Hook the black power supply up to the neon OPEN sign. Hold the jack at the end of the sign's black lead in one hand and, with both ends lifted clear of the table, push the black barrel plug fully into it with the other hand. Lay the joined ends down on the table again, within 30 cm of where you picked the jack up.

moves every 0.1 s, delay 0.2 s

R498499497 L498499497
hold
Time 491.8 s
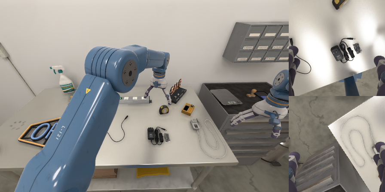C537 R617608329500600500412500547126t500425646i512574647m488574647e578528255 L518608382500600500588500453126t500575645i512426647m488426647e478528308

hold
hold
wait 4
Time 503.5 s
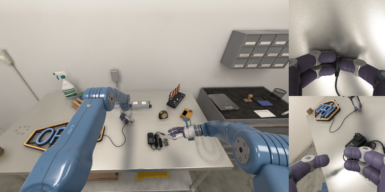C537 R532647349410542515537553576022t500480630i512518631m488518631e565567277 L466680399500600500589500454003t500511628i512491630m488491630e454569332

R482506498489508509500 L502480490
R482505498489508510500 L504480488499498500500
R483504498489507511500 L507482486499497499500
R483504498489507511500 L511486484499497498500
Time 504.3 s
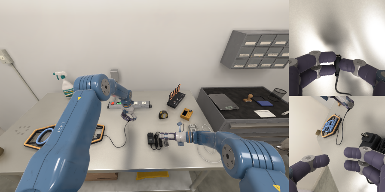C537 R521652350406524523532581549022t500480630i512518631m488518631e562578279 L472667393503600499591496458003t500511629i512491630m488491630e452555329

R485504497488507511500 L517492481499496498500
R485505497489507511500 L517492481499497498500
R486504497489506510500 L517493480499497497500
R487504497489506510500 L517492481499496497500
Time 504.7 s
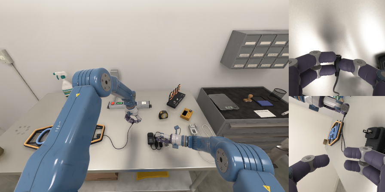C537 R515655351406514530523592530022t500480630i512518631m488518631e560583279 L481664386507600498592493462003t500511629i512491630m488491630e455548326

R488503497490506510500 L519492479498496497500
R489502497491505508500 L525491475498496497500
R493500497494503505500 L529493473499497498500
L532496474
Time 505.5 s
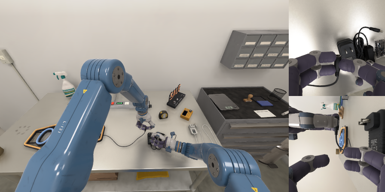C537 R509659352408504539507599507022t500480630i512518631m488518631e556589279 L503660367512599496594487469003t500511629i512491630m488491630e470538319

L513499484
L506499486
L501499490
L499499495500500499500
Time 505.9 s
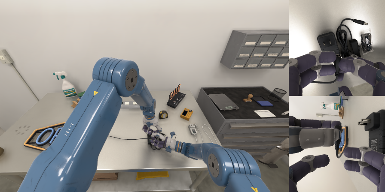C537 R509659352408504539507599508022t500480630i512518631m488518631e556589279 L512660360512599496594487469003t500511629i512491630m488491630e479536314

L499499497
hold
hold
hold
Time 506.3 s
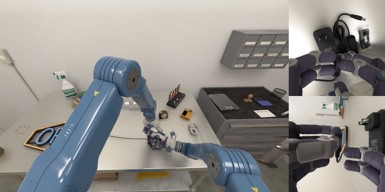C537 R509659352408504539507599508022t500480630i512518631m488518631e556589279 L512660358513599496594487469003t500511629i512491630m488491630e480535313

hold
L500499498
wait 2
L500499497
L499499496
L498498495
L498498494
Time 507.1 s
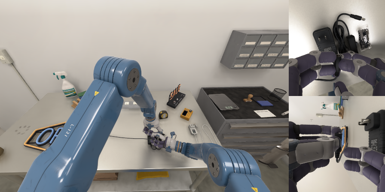C537 R509659352408504539507599508022t500480630i512518631m488518631e556589279 L512660358513599496594486469003t500511629i512491630m488491630e480535313

L498499494
L498499494
L499499494
L499499494
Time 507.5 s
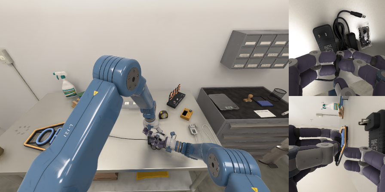C537 R509659352408504539507599508022t500480630i512518631m488518631e556589279 L512660356513599496594486469003t500511629i512491630m488491630e480535312

L498499494
hold
hold
L500499498
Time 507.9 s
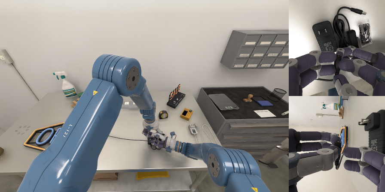C537 R509659352408504539507599508022t500480630i512518631m488518631e556589279 L511660354513599496594486469003t500511629i512491630m488491630e479534311

hold
Rt500505500i500495500m500495500
hold
Rt500505500i500495500m500495500
Rt500504500i500495500m500495500
Ri500495500m500495500
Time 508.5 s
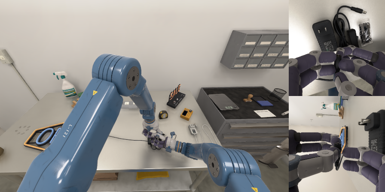C537 R509659352408504539507599508015t500483630i512515631m488515631e556589279 L511660354513599496594486469003t500511629i512491630m488491630e480534311

Rt500503500i500500499m500495500
Rt500504500m500495500
Rt500505500m500495500
Rt500502498i500497499m500498499
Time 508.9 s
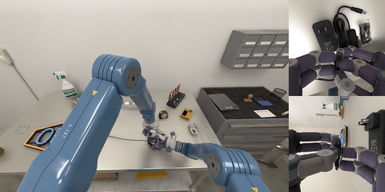C537 R509659352408504539507599508008t500486630i512513631m488510631e556589279 L511660354513599496594486469003t500511629i512491630m488491630e480534311

Rt500507494i500491497m500493495
Rt500513489i500487493m500488491
Rt500516488i500486492m500486490
Rt500516489i500485492m500486491
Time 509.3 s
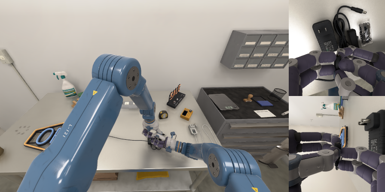C537 R509659352408504539507599508005t500488630i512512630m488508631e556589279 L511660354513599496594486469003t500511629i512491630m488491630e479534311

Rm500487492
hold
Rm500486492
hold
Lt500488492i500511494m500510494
Lt500496497i500504498m500504498
Lt500501500i500499500m500499500
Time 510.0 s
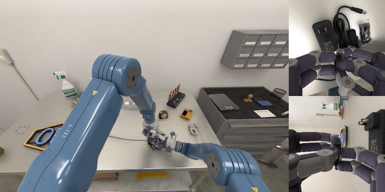C537 R509659352408504539507599507002t500490628i512511630m488507630e556589279 L511660354513599496594487469003t500511629i512491630m488491630e480534311

Lt500503500i500497500m500497500
Lt500505500i500495500m500495500
Lt500507501i500492500m500492500
Lt500507500i500494500m500494500
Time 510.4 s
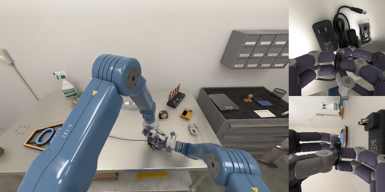C537 R509659352408504539507599508002t500490628i512511630m488507630e556589279 L511660354513599496594486469007t500514629i512489630m488489630e480534311

Lt500504500
Lt500501500i500499500
Lt500499500
hold
Lt500499500
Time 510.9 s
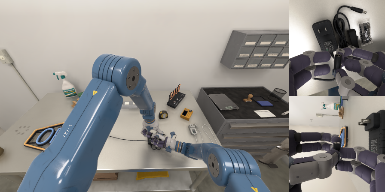C537 R509659352408504539507599508002t500490628i512511630m488507630e556589279 L511660354513599496594486469020t500520629i512483630m488482630e480534311

L500499500
L503499508
L506499517500501499500t500499500
L508499523500504500500
L509499523500508500500
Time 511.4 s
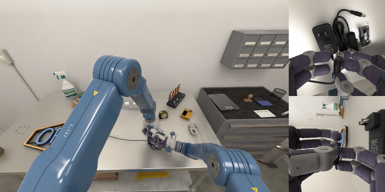C537 R509659352408504539507599508002t500490628i512511630m488507630e556589279 L512660357513599496594486469019t500519629i512483630m488482630e480535312

L508498514501512500500
R498497496 L507497504501516500500
L506497500501518500500
L505498499501518500500
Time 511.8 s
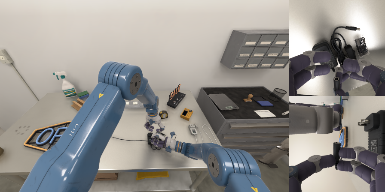C537 R509659352408504539507599507002t500490628i512510630m488507630e556589278 L516660365512599494589486457019t500518629i512483630m488482630e480540315

L505499499501518500500
L506499500501518500500
L506498500501517500500
L506497499501518500500
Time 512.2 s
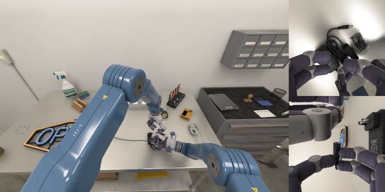C537 R509659352408504539507599508002t500490628i512510630m488507630e556589279 L519659366510599492574487434019t500518629i512483630m488482630e483542315

L506497499501518500500
L505498499501518500500
L505499499501518500500
L505498499501518500500
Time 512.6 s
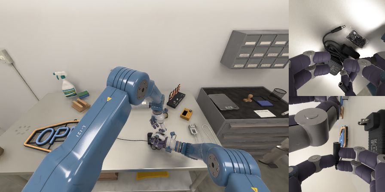C537 R509659352408504539507599508002t500490628i512510630m488507630e556589279 L521659366508599491555489417019t500518629i512483630m488482630e485544315

L506498500501518500500
L506499500501517500500
L505501500501517500500
L505503502501518500500
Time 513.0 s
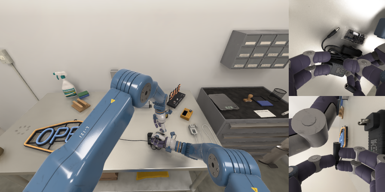C537 R509659352408504539507599508002t500490628i512510630m488507630e556589279 L524659367505599491531490406019t500518629i512483630m488482630e488546314

L505503503501518500500
L504504503501518500500
L504504502501518500500
L504504501500518500500
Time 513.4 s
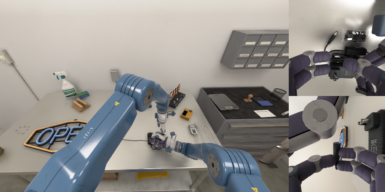C537 R509659352408504539507599508002t500490628i512510630m488507630e556589279 L526660369502600491505491401019t500518629i512483630m488482630e490549315

L503504500500517501500
L503506499500517501500
L502513498500516500500
L500520496500513500500
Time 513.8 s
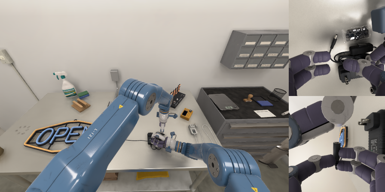C537 R509659352408504539507599508002t500490628i512510630m488507630e556589279 L528662371499600491480491402019t500518629i512483630m488482630e492554316

L497524494499508501500
L496524492499503501500
L495516492
hold
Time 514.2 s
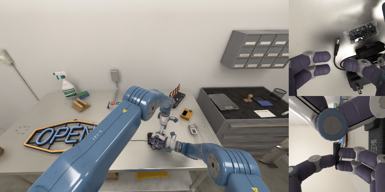C537 R509659352408504539507599508002t500490628i512510630m488507630e556589279 L530670372497600492464491407019t500518629i512483630m488482630e494562317

hold
hold
hold
hold
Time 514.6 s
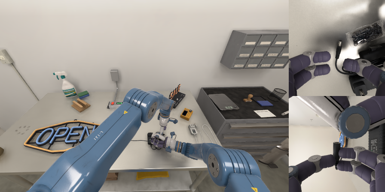C537 R509659352408504539507599508002t500490628i512510630m488507630e556589279 L530672373497600493464492407019t500518629i512483630m488482630e494565318

hold
hold
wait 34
L494505490
L494507490499500501500
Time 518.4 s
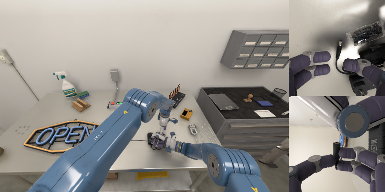C537 R509659352408504539507599508002t500490628i512510630m488507630e556589279 L530672373498600493464492407019t500518629i512483630m488482630e494564318

L494508490
L494509490499500501500
L494509490499500500500
L493509489499499500500
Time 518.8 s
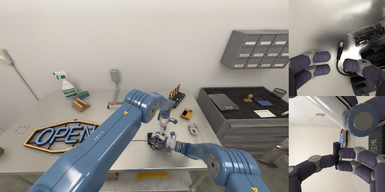C537 R509659352408504539507599508002t500490628i512510630m488507630e556589279 L530674373498600494464493407019t500518629i512483630m488482630e494565318

L493508489
L494508489
L494507488
L493507487498500502500
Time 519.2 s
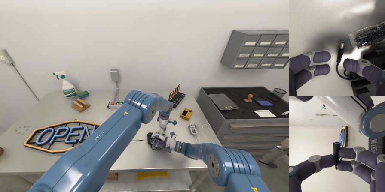C537 R509659352408504539507599508002t500490628i512510630m488507630e556589279 L530676373499600494465494406019t500518629i512483630m488482630e494567318

L493507487497500502500
L493508487
L493508488
L493508488
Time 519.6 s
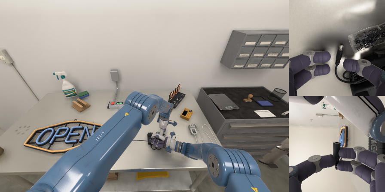C537 R509659352408504539507599508002t500490628i512510630m488507630e556589279 L530678372498600493465493406019t500518629i512483630m488482630e494568318

L493507489
L493506489
L494506489
L493507488i500500501m500500501
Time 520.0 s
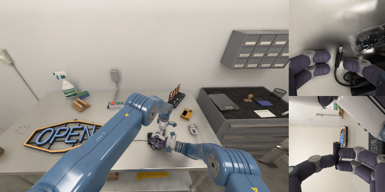C537 R509659352408504539507599508002t500490628i512510630m488507630e556589279 L530680372498600493465493406018t500518629i512483630m488482630e494570318

L493508487
L492509486
L492510486m500499502
L493504488498500501500i500498502
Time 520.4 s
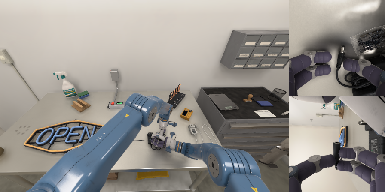C537 R509659352408504539507599508002t500490628i512510630m488507630e557589279 L530680373498600494465494406017t500518629i512484630m488484629e494570319

L493504488i500497502
hold
hold
hold
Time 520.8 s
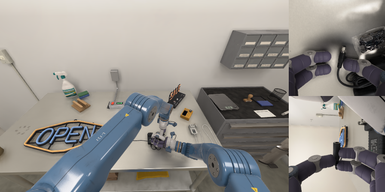C537 R509659352408504539507599508002t500490628i512510630m488507630e556589279 L530680373499600495466495406017t500518629i512483631m488484631e494570318

Lm500498500
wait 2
Lm500499501
Lm500499501
Lt500497500i500503500m500502501
Lt500495500i500505500m500505500
Li500505500
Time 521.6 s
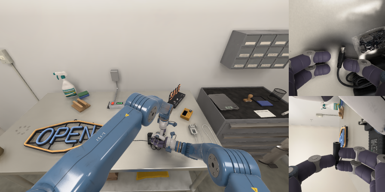C537 R509659352408504539507599508002t500490628i512510630m488507630e556589279 L530680373499600495465495406018t500518629i512483631m488483631e494570319

Lt500497500i500505500m500505500
Lt500497500i500505500m500505500
Li500505500m500505500
Lt500497500i500505500m500505500
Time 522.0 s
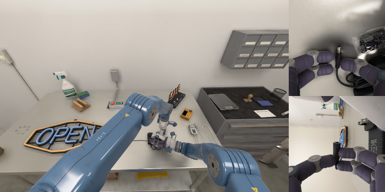C537 R509659352408504539507599508002t500490628i512510630m488507630e556589279 L530680373499600495465495406008t500513629i512488630m488488630e494570318

Lt500502500i500499500m500505500
L492506487t500496497i500503498m500503498
Lt500489493i500508495m500507495
Lt500483489i500513492m500510493
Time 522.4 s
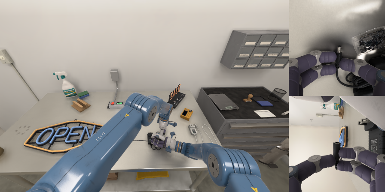C537 R509659352408504539507599508002t500490628i512510630m488507630e556589279 L530680373499600495465495406004t500513630i512491630m488493630e494570318

Lt500484489i500514492m500512492
L493506488t500484489
Lm500513493
hold
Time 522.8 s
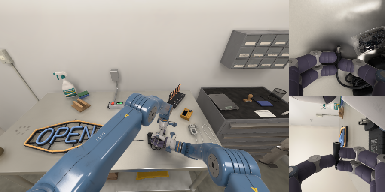C537 R509659352408504539507599508002t500490628i512510630m488507630e556589279 L530680373499600495465494406001t500510628i512492629m488493629e494570319

L493507487i500514493
hold
L492507487
hold
